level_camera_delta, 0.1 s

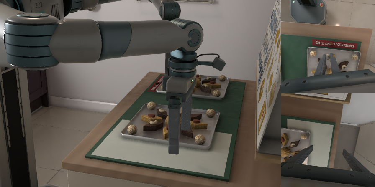R 101 423 853, 0 100 0, -31 0 -95, 128. L 117 452 1503, 0 100 1, 6 -1 100, 17. Base. Camera 518, 0 34 94, 100 0 0

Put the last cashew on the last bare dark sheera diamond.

R500500500500500500500 L511500430499488500497
